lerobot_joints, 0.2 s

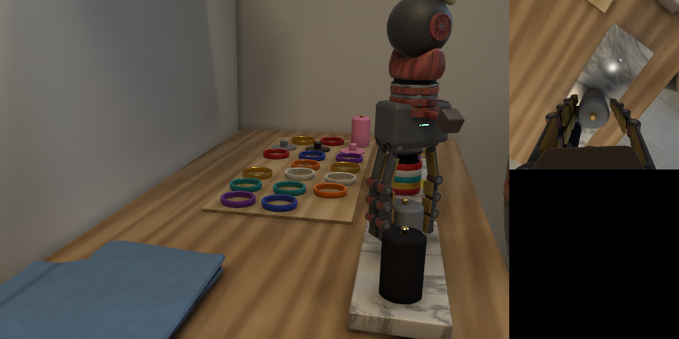R joints -36 17 39 100 0 23 95, 421 285 84, 0 0 -100, -86 -51 0, 67. Torso joints 314. Base. Camera 506 1030 372, 17 -95 -27, -98 -18 -1
{"j1.pos": -36.0, "j2.pos": 17.5, "j3.pos": 38.9, "j4.pos": 100.3, "j5.pos": 0.3, "j6.pos": 22.9, "j7.pos": 95.0, "grip.pos": 50, "t1.pos": 313.7, "forward.pos": 0.0, "left.pos": 0.0, "turn_left.pos": 0.0}

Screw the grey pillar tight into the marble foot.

{"j1.pos": -36.0, "j2.pos": 17.4, "j3.pos": 39.0, "j4.pos": 100.3, "j5.pos": 0.4, "j6.pos": 23.0, "j7.pos": 79.3, "grip.pos": 50, "t1.pos": 313.7, "forward.pos": 0.1, "left.pos": -0.1, "turn_left.pos": 0.0}
